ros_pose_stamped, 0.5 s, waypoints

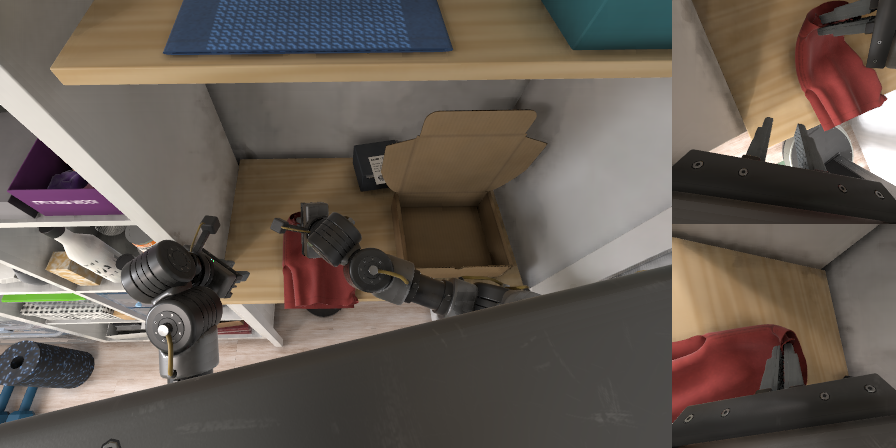R 509 -19 84, 64 24 -73, 77 -16 61, 4. L 413 135 108, 29 -31 -91, -73 -69 0, 32. Base. Head -13 60. Camera 134 -15 740, 47 -11 -87, -22 -98 0
right_pose: {position: {x: 0.5094, y: -0.0188, z: 0.0836}, orientation: {x: 0.684, y: 0.632, z: 0.338, w: 0.137}}
right_gripper: {position: 0.0037}
left_pose: {position: {x: 0.4127, y: 0.1355, z: 0.1082}, orientation: {x: 0.897, y: -0.386, z: 0.198, w: 0.086}}
left_gripper: {position: 0.0316}
base: {forward: 0.0000, left: 0.0000, turn_left: 0.000}
head: {pan: -0.221, tilt: 1.052}

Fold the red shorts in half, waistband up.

right_pose: {position: {x: 0.5001, y: -0.0148, z: 0.0956}, orientation: {x: 0.672, y: 0.633, z: 0.353, w: 0.154}}
right_gripper: {position: 0.0000}
left_pose: {position: {x: 0.4129, y: 0.1351, z: 0.1082}, orientation: {x: 0.897, y: -0.386, z: 0.197, w: 0.086}}
head: {pan: -0.220, tilt: 1.051}
